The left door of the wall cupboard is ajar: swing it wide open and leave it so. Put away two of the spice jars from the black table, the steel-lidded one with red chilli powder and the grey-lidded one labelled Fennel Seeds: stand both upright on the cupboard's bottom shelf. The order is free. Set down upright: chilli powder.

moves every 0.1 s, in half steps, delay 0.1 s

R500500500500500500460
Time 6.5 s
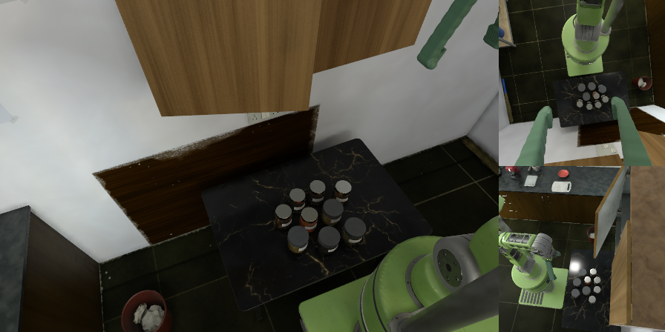C553 R602597389500600500406500467140e612562306

R495504507502498501460
R487510518504492505460
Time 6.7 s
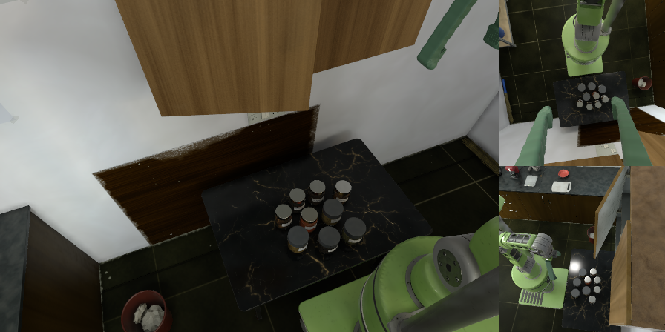C553 R602597389500600501406500466140e612562306

R478518531506486509500
R469524544511482513460
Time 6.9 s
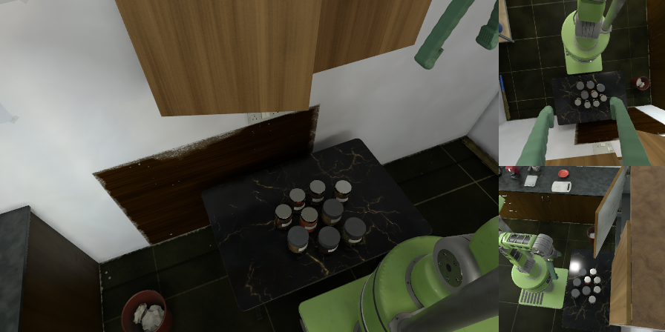C553 R600598391497600502407498463130e612562306

R461528555514478515460
R454530561516474516460
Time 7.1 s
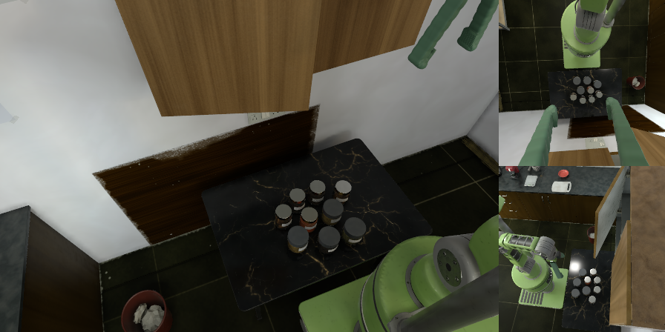C553 R595602399491599507412495453108e611562307

R452532564516472519460
R452532564516472519460
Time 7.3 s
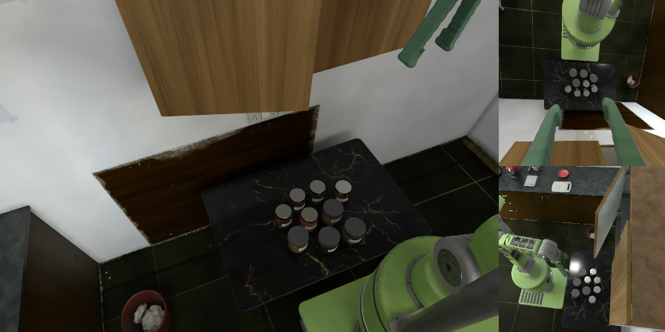C553 R590606406483598510418492444097e611562308

R452530561516472519460
R449530562514472518460
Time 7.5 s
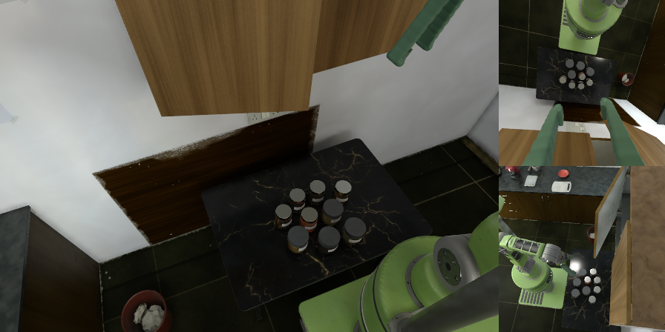C553 R586608411477597513423490437086e611562310

R447530561516474516460
R447530561517474517460
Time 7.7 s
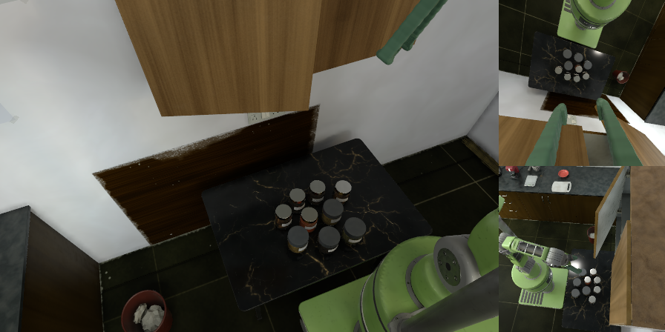C553 R579613420468594515433489427063e611563314

R445526557516472519460
R443524555516472519460
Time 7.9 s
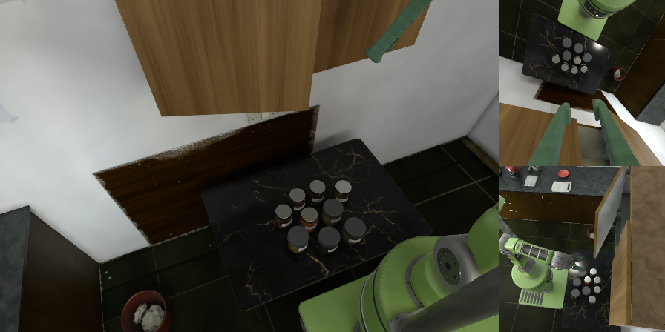C553 R574615424462591516440489421050e611563316

R441528556516474519460
R438528552515474520464
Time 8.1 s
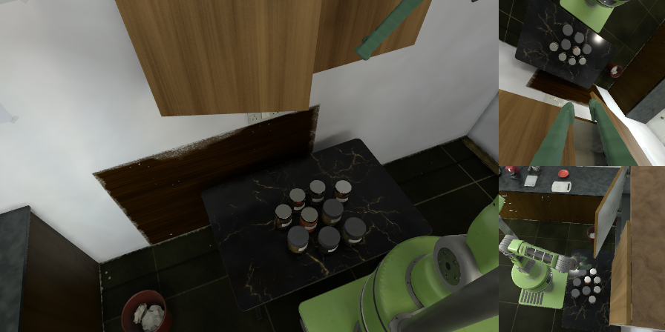C553 R568618431455587517449490414032e611563321

R435524547515474520500
R433522546516474519500
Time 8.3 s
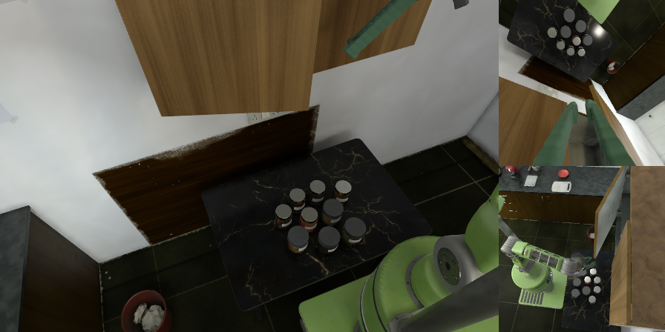C553 R561621436447583516459491409014e610564326

R427524541515476520500
R420522536515476523500
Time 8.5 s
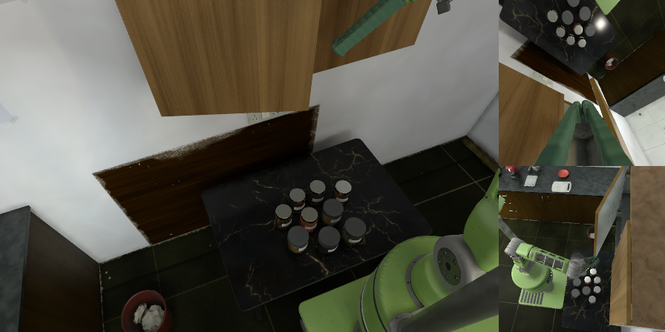C553 R551624442438577514471495404000e609566334

R419520528514478522500
R419518521512480521500
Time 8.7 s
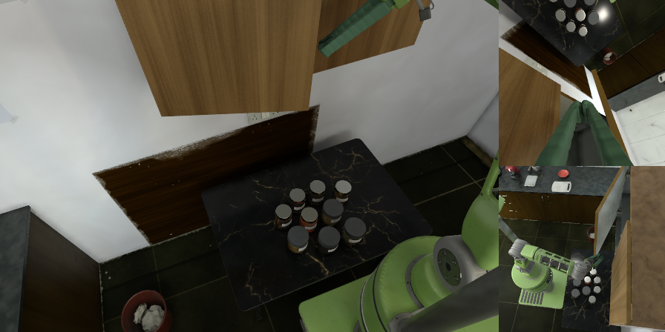C553 R542627446431571512480498402000e608568340

R421514510509486519500
R430508505506490516500
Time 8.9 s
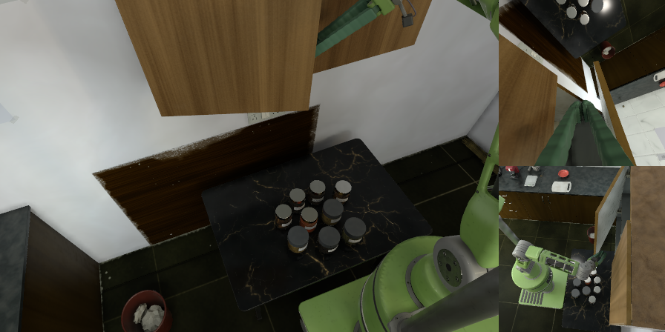C553 R533628448425566510486500401000e607569343

R437506499504492512500
R441506500502496511500
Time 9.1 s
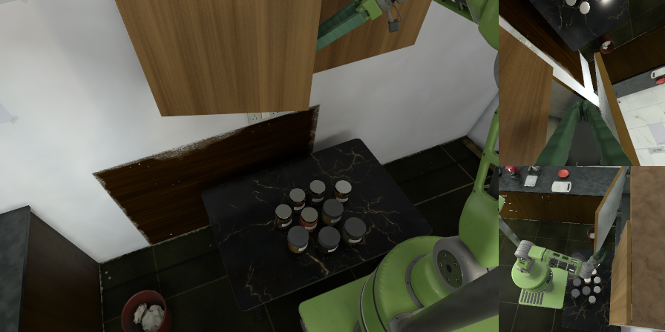C553 R526629448422562508490500401000e605570346

R450506498500498510500
R465502497500498507500
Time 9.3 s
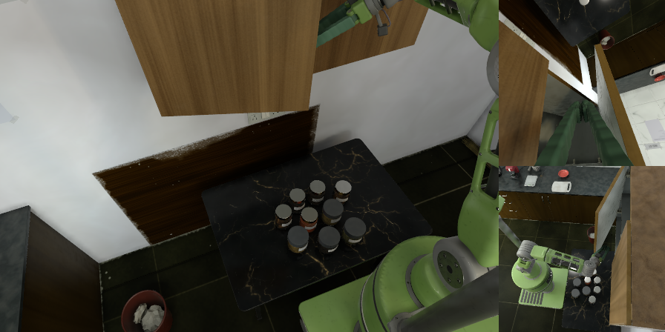C553 R520630448420559507491500400000e604571347

R480500498501498506500
R493500500500500503500
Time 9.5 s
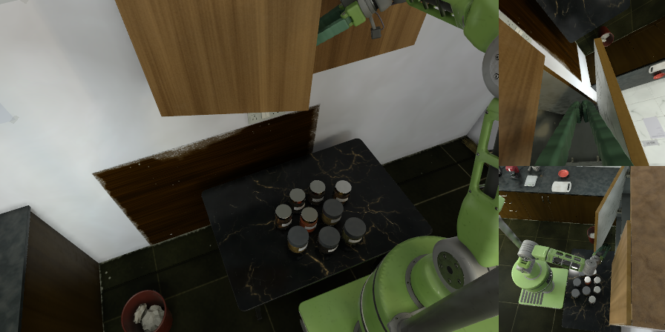C553 R518630447419558507492500400000e604571347

hold
R501500498
